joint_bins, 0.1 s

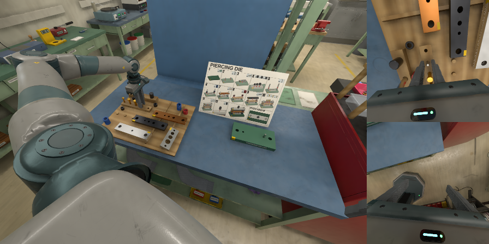R joints 67 54 -49 133 -85 115 -104, 439 -282 233, 0 0 -100, 0 -100 0, 128. L joints 75 88 -94 88 -90 71 -67, 434 700 51, -1 0 -100, -92 -38 0, 24. Torso joints 739. Base. Head 42 48. Camera 112 54 642, 49 44 -75, 67 -74 0

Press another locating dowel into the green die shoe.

128 128 128 128 128 128 128 255 128 128 128 128 128 128 128 47 128 128 128 128 128 128
